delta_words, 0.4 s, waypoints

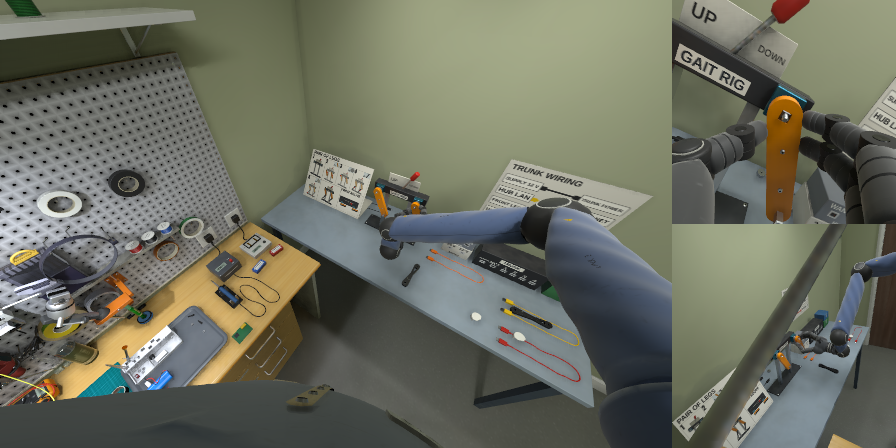R 354 700 734, 57 1 82, 74 -44 -51, 32, tips 0 -28 176, 15 27 177, -15 26 178. Base. Camera 958, 0 73 68, 100 0 0

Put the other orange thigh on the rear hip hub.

R right 6 up 1 away 9 tipaway 0 close 15t500528489i500476491m500475491 B500500500
